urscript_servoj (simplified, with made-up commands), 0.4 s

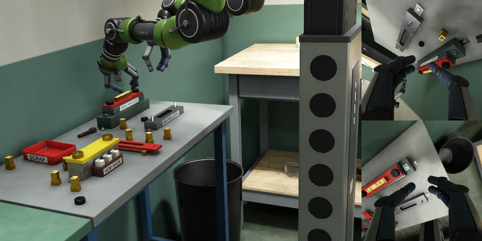R joints 21 16 75 45 -84 90, 588 -319 155, 12 5 -99, -41 -91 -9, 25, tips 0 -22 145, 12 21 147, -12 21 147. L joints -21 7 83 -3 -54 -113, 548 -38 148, 4 -60 -80, 84 45 -30, 26, tips 0 22 146, 12 -21 146, -12 -21 146. Torso joints 833. Base. Camera -333 1311 519, 43 -85 -30, -90 -44 -6
right: servoj([0.3627, 0.2725, 1.3142, 0.7873, -1.4617, 1.5671])
right: rq_move(204)
right: set_thumb([0.000, -0.022, 0.145])
right: set_index([0.012, 0.021, 0.147])
right: set_middle([-0.012, 0.021, 0.147])
left: servoj([-0.3701, 0.1272, 1.4419, -0.0599, -0.9365, -1.9679])
left: rq_move(203)
left: set_thumb([0.000, 0.022, 0.146])
left: set_index([0.012, -0.021, 0.146])
left: set_middle([-0.012, -0.021, 0.146])
set_torso([0.833])
set_base([0.000, 0.000, 0.0000])

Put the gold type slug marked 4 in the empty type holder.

right: servoj([0.3617, 0.2695, 1.3204, 0.7867, -1.4622, 1.5692])
left: servoj([-0.3690, 0.1246, 1.4459, -0.0585, -0.9367, -1.9694])
left: rq_move(202)
left: set_thumb([0.000, 0.022, 0.145])
set_base([0.011, -0.022, 0.0238])
